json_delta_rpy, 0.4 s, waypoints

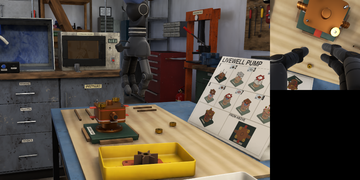R 663 9 161, 0 0 -100, -12 99 0, 31, tips 0 -28 177, 15 26 178, -15 26 178. Base. Camera 152 -927 331, 47 87 -16, 88 -47 1

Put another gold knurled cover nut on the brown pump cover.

{"arm": {"position": {"x": 38.0, "y": -29.3, "z": -19.7}, "rotation": {"roll": -0.5, "pitch": -0.4, "yaw": 39.3}, "grip": 0.21, "thumb": {"thumb_x": 0.0, "thumb_y": -0.1, "thumb_z": 0.0}, "index": {"index_x": 0.0, "index_y": -0.3, "index_z": -0.1}, "middle": {"middle_x": 0.0, "middle_y": -0.1, "middle_z": -0.1}}}
